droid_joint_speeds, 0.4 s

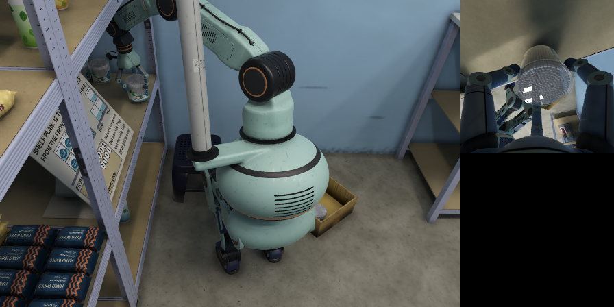R joints -33 55 56 -13 62 108, 543 336 566, -3 -10 -99, 36 -93 8, 80, tips 0 -40 146, 49 27 147, -42 23 146. Torso joints 22. Base. Camera -859 381 1393, 71 -24 -66, -30 -95 2

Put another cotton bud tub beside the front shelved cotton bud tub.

[0.01, 0.14, -0.16, 0.00, 0.02, -0.02, 0.55, 0.000, 0.000, 0.000, 0.000, 0.000, 0.000, 0.000, 0.000, 0.000, 0.000, 0.000, 0.000, 0.000]
